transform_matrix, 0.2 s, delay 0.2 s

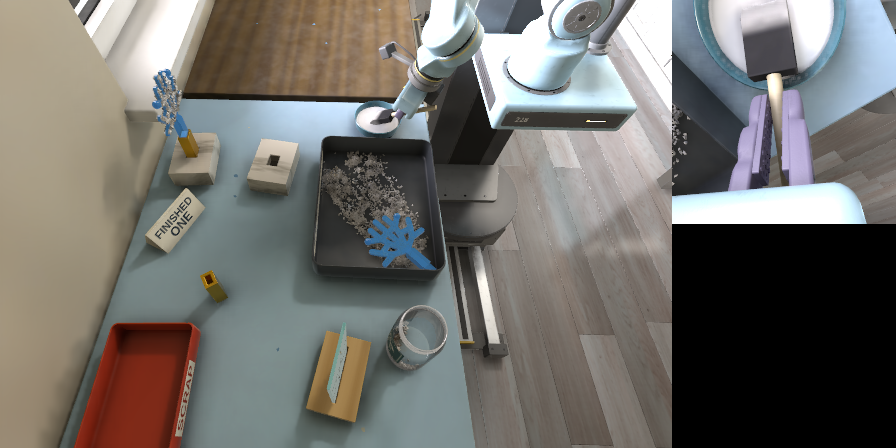R 249 -357 67, -13 -26 -96, -89 45 0, 9. Base. Camera 865 -498 614, -51 0 -86, -2 100 1
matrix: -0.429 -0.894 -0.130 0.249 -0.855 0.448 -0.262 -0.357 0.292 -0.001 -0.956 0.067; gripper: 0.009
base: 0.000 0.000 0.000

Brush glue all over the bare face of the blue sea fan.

matrix: -0.462 -0.876 -0.139 0.275 -0.840 0.483 -0.247 -0.360 0.283 0.003 -0.959 0.107; gripper: 0.000
